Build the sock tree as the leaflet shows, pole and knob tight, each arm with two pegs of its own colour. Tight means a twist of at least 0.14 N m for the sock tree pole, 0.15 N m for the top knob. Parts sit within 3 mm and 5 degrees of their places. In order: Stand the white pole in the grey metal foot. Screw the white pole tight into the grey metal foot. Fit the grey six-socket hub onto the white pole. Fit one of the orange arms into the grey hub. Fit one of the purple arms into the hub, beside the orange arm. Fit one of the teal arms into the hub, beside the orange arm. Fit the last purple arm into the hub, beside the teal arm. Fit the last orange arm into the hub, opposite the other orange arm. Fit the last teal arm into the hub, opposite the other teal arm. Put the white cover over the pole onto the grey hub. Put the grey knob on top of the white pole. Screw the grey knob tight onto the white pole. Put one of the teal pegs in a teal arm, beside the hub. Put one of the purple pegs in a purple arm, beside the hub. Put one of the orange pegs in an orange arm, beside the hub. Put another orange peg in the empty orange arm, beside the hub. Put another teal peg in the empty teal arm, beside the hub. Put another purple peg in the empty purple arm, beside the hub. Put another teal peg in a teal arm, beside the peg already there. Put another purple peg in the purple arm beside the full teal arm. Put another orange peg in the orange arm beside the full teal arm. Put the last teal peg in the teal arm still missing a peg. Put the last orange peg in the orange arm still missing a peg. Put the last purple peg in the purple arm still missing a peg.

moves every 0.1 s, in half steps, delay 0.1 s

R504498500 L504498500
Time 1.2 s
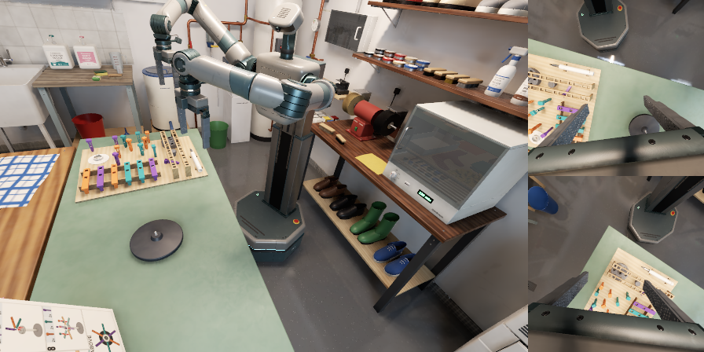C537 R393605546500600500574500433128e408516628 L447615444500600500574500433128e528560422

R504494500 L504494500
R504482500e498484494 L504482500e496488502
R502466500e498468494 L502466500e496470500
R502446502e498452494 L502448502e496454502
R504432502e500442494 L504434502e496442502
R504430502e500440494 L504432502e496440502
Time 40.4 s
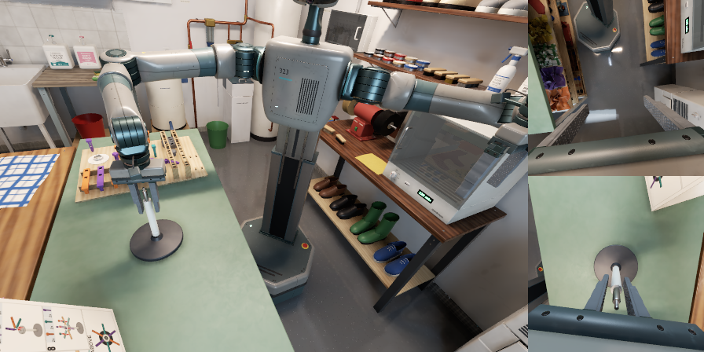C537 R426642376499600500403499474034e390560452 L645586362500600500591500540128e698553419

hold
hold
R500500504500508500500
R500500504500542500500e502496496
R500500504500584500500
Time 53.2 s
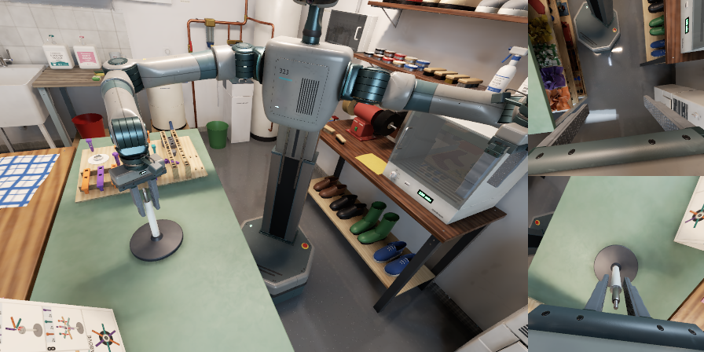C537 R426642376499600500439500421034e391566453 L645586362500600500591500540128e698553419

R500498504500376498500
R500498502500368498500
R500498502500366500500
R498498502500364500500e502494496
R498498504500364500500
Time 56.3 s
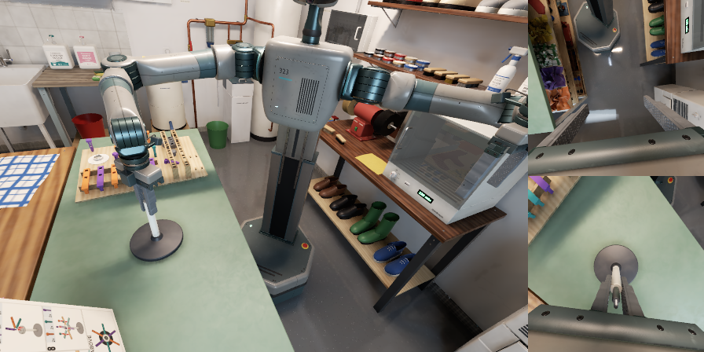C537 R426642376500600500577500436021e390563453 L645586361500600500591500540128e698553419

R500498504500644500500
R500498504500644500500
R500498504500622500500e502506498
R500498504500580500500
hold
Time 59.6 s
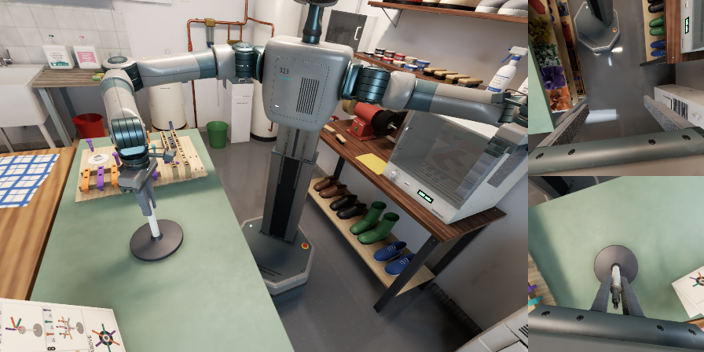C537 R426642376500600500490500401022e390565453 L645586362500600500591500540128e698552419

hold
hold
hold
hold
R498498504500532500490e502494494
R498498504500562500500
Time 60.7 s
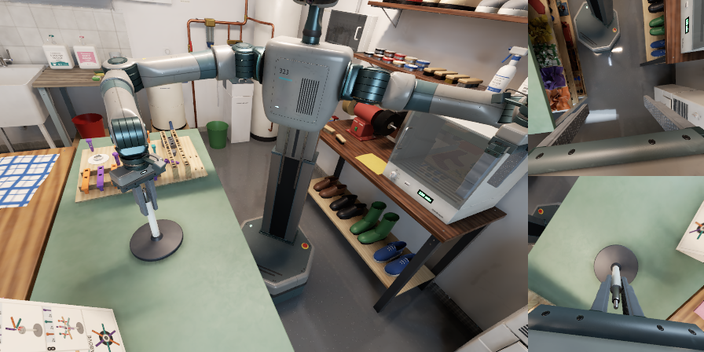C537 R426642376500600500437500422021e390566453 L645586361500600500591500540128e698553419

R500498504500508500490
R500498504500504500490
hold
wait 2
R500498504500502500515
hold
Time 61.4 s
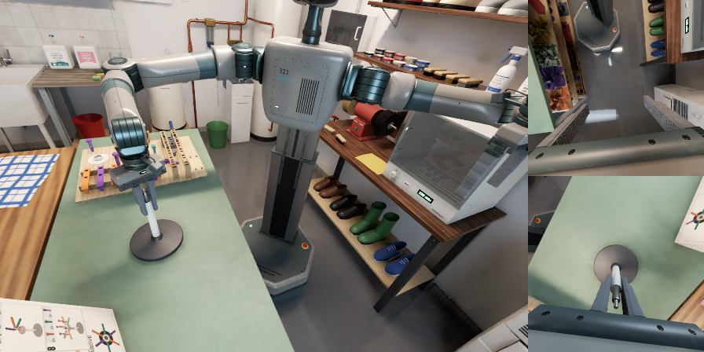C537 R426642376500600500434500425035e390566453 L645586362500600500591500540128e698553419

hold
hold
R498484500
R498460500
R500424502
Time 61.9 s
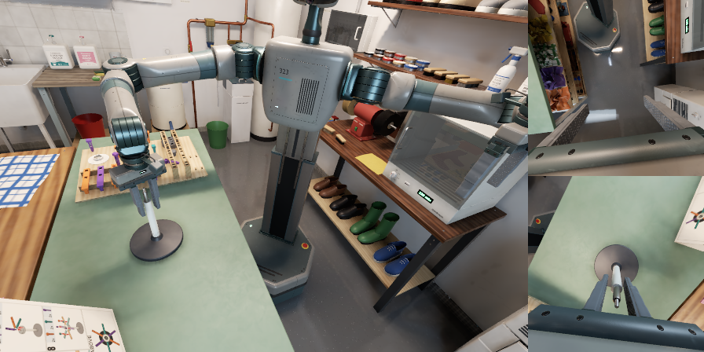C537 R426640376500600500434500425036e390565453 L645586361500600500591500540128e698553419

R500390504e496446500
R500370508500496500500
R496362516500492500500
R491384548500484500500
R485424592500476500500
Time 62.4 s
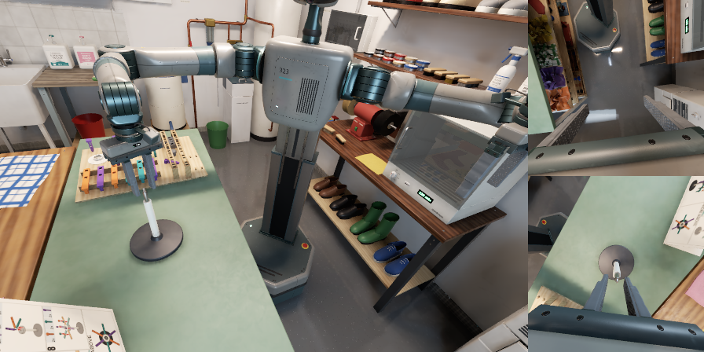C537 R426617378500600499436499423036e389554455 L645586362500600500591500540128e698552419

R478464637502470500500
R473490663502468500500e454498639
R471504673502468498500e458502655
R473514673502468498500e467504663
R475524671502466498464
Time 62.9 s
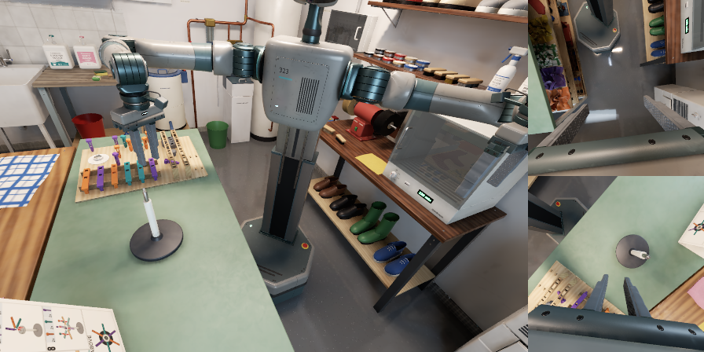C537 R420614411500600499456499410036e380552483 L645585362500600500591500540128e698552419

R475532669502466500500
R475540669502466500500
R475548667502466500500
R467552661502466498500
R452554649502468498500
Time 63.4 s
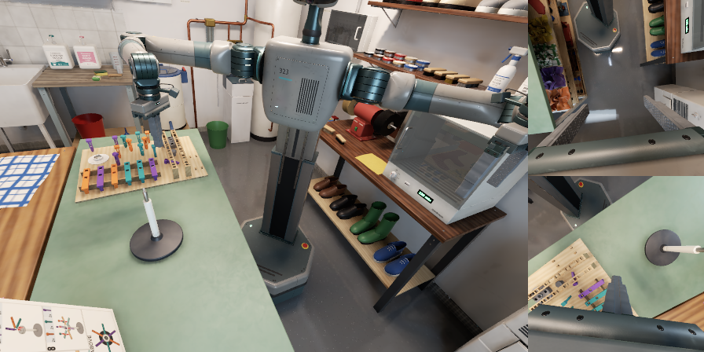C537 R414622444500600499479499402000e380555519 L645585362500600500591500540128e698553418

R438554644502468500500
R432556646502468500500
R436556654502466500500e575484672 Le500498498
R443554664500466500500
R455554671500466502500
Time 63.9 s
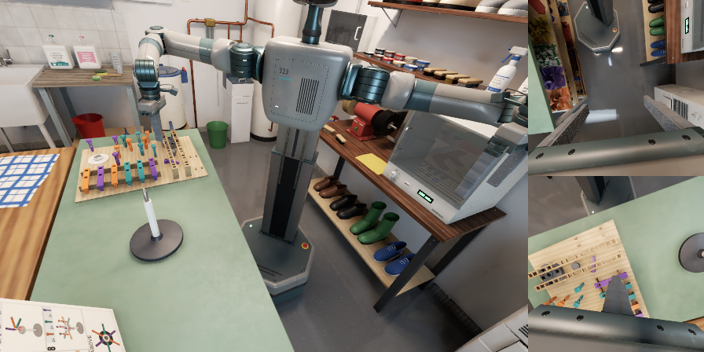C537 R402634474501600500502500400000e393552554 L645585362500600500591500540128e698552418

R469554677500468502500e615470655
R485556679500468502500e622468641
R501556676500466500500e626464626
R515556672500466500500e627462610
R527554665500466500500e625460594
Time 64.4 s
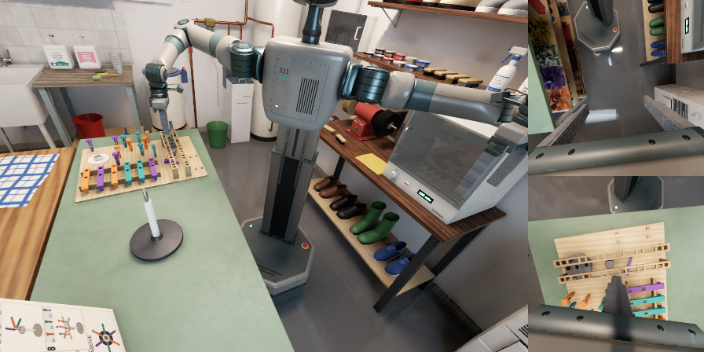C537 R400644505500600499522499403000e417546582 L645585362500600500591500540128e698552418

R523554659502468502500e616466579
R508554654502468502500e602470561
R496556632502470500500e573478542
R489554598500476500500e545492525
R492546560500484500500e520506511
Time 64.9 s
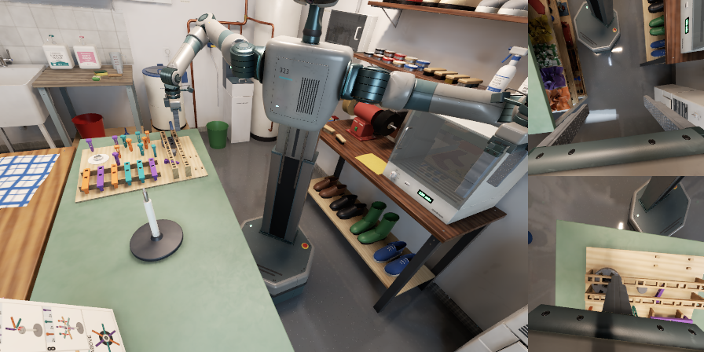C537 R402655534500600499543499410000e436540594 L645585362500600500591500540128e698552418

Re506506504
hold
hold
hold
hold
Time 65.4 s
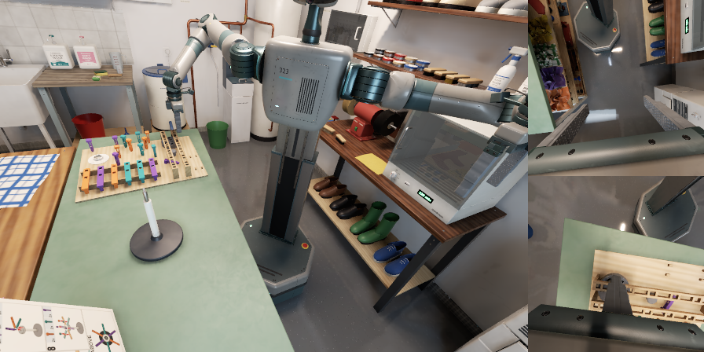C537 R401659537500600499546500411000e437541595 L645585362500600500591500540128e698552418

hold
hold
R498502500
hold
hold
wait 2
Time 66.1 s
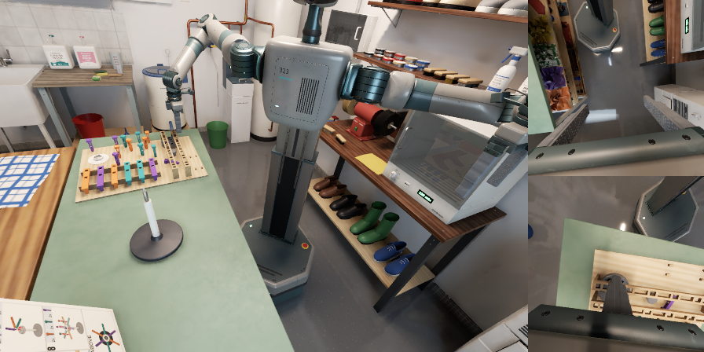C537 R401659537500600500546500411000e437541595 L645585362500600500591500540128e698552418

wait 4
R502520500
R504540500502502500500
R504556500e480536495
R502558500e480542493
R502546502500500500500
R500532502
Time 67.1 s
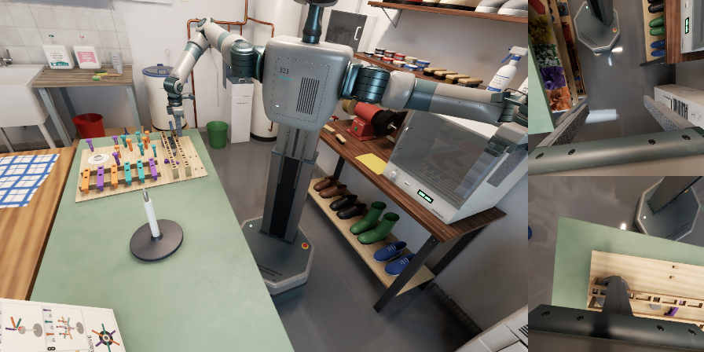C537 R401668537500600500545500411000e433547594 L645585362500600500591500540128e698552418

R502516500
R500508500
hold
hold
hold
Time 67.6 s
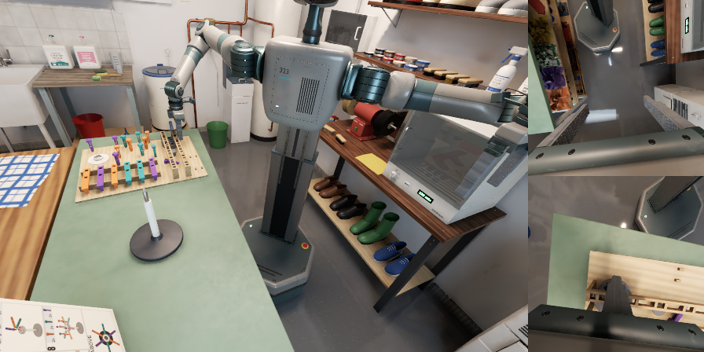C537 R401670537500600500545500411000e433549594 L645585362500600500591500540128e698552418

R516504504
R530504505
R544504513
R549504519e520484509
R549504527e512468504
R549504529e502458496
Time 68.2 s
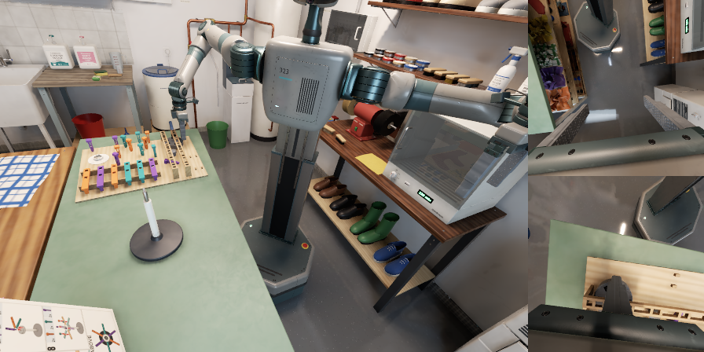C537 R407670539499600500545500411000e437546595 L645585362500600500591500540128e698552418

R545504531e496454492
R539504531e502462496
R527504523
hold
hold
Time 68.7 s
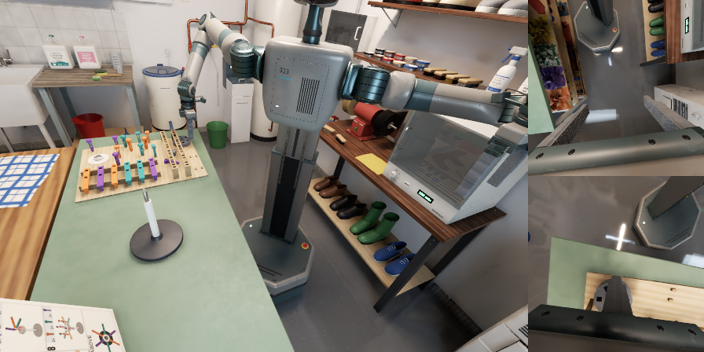C537 R415670544499600500545500411000e437539595 L645586362500600500591500540128e698552418

hold
hold
R500478504e484460484
R496452502e481432475 L498498502
R467428483e467416461
R439426464e461430459
